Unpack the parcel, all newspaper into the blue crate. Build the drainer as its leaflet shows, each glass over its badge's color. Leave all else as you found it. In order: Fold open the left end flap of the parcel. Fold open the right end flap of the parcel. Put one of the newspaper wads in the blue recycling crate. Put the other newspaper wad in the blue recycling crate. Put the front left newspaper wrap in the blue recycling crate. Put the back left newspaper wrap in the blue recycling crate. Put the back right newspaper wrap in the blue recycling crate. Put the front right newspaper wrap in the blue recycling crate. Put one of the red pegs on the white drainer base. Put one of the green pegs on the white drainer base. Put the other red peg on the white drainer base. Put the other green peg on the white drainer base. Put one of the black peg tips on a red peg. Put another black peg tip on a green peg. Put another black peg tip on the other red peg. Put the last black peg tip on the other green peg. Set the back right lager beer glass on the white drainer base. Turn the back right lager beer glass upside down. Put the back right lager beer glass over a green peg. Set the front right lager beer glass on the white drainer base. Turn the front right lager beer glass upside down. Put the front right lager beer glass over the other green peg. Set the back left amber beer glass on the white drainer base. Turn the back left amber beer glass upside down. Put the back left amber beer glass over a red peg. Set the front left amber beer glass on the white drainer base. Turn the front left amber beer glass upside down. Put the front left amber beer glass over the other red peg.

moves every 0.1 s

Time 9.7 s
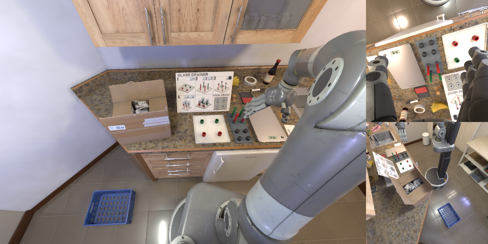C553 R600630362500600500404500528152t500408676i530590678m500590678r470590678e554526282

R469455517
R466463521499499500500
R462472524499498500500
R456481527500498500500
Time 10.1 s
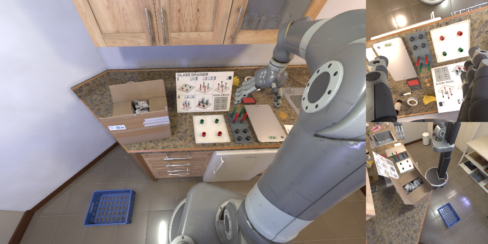C553 R584615371501600500403501526152t500408676i530590678m500590678r470590678e551525280

R452488528500498501500
R450493529500498501500
R450496530500498500500
R463498522
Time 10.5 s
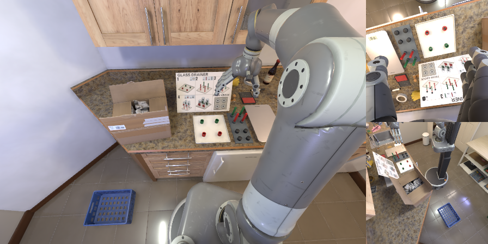C553 R562612383501600500403501523152t500408676i530590678m500590678r470590678e547527286

R483499509
hold
R503499499
hold
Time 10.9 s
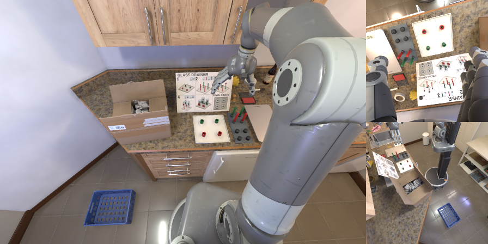C553 R560612385500600500403500523152t500408676i530590678m500590678r470590678e546528288

B500500502
B500500507
B500500513
B500500520
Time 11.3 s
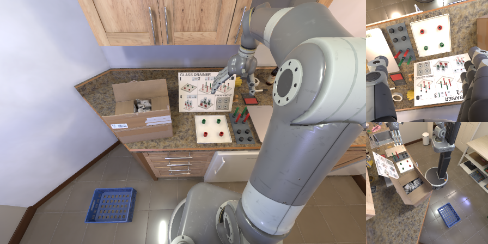C553 R560612385500600500403500523152t500408676i530590678m500590678r470590678e546528288

R499500500 B500500527
B500500534
R499500500 B500500540
B500500545
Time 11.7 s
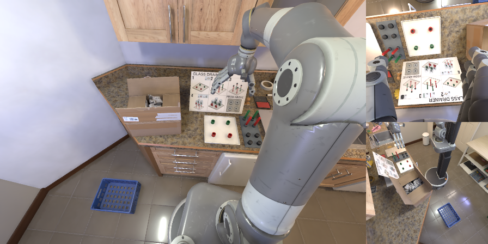C553 R560612385500600500403500523152t500408676i530590678m500590678r470590678e547528288

R499500500 B500500550
B500500555
B500500561
B500500565
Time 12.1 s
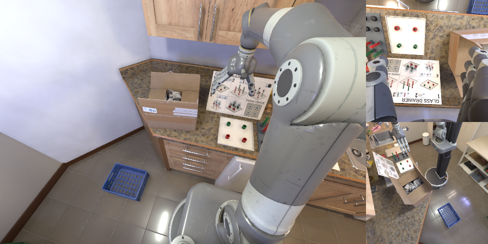C553 R560612385500600500403500523152t500408676i530590678m500590678r470590678e547528288

B500500569
B500500572
R499500500 B500500575
B500500578
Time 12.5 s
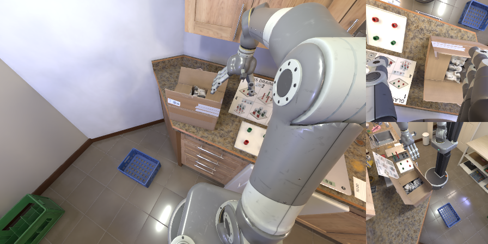C553 R560612385500600500403500523152t500408676i530590678m500590678r470590678e548528288

R500500500500499500500 B500500581
B500500581
R500499499 B500500582
B500500583
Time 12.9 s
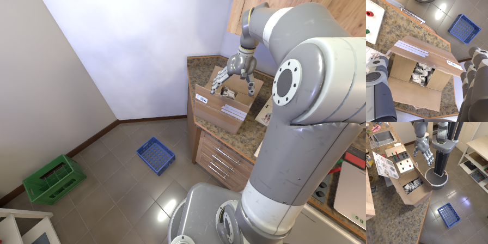C553 R560612385500600500403500522152t500408676i530590678m500590678r470590678e548528288

B500500583
B500500583
B500500582
B500500579
